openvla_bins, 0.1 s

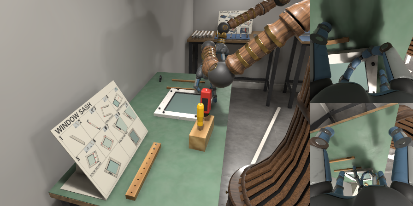R 435 -242 1656, -14 97 18, 19 21 -96, 195, tips 0 -109 179, 110 0 179, 0 110 179, -110 0 179. L 317 -66 1463, 3 89 45, 95 -17 26, 13, tips 0 16 161, 116 0 177, 0 -16 161, -117 0 176. Base. Camera 653, -6 -89 -46

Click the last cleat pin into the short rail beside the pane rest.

128 128 128 128 128 128 255 128 128 128 128 128 128 128 128 128 128 128 128 128 127 128 128 128 128 21 128 128 128 132 128 126 128 128 128 125 128 126 128 128 128
